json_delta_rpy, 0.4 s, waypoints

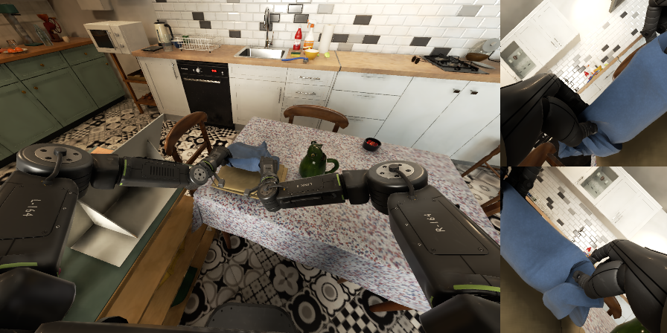R 610 -31 63, 68 -3 -73, 73 7 68, 0, tips 22 47 99, 17 62 105, 2 43 108, -11 44 102, -23 45 92. L 643 116 76, 63 -26 -73, -67 29 -68, 3, tips 13 -24 103, 18 -41 105, 3 -40 107, -11 -40 103, -23 -40 92. Base. Head 3 46. Camera 131 2 554, 70 4 -72, 5 -100 0

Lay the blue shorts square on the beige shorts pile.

{"right": {"position": {"x": 1.6, "y": 1.7, "z": -1.6}, "rotation": {"roll": -0.1, "pitch": 0.2, "yaw": -0.2}, "thumb": {"thumb_x": -3.2, "thumb_y": 21.0, "thumb_z": -15.5}, "index": {"index_x": 0.5, "index_y": -13.1, "index_z": -2.5}, "middle": {"middle_x": 2.4, "middle_y": -15.8, "middle_z": -9.8}, "ring": {"ring_x": 0.2, "ring_y": 0.8, "ring_z": 0.6}, "little": {"little_x": 0.1, "little_y": 0.5, "little_z": 0.0}}, "left": {"position": {"x": 1.0, "y": 1.5, "z": -3.1}, "rotation": {"roll": -0.5, "pitch": 0.0, "yaw": 0.1}, "grip": 0.00, "thumb": {"thumb_x": 5.0, "thumb_y": -36.9, "thumb_z": -19.6}, "index": {"index_x": -3.2, "index_y": 23.3, "index_z": -13.8}, "middle": {"middle_x": 2.2, "middle_y": 12.6, "middle_z": -8.3}, "ring": {"ring_x": 1.0, "ring_y": 2.6, "ring_z": -0.7}, "little": {"little_x": 0.2, "little_y": -0.1, "little_z": -0.1}}, "base": {"forward": 0.2, "left": 0.0, "turn_left": 0.0}}
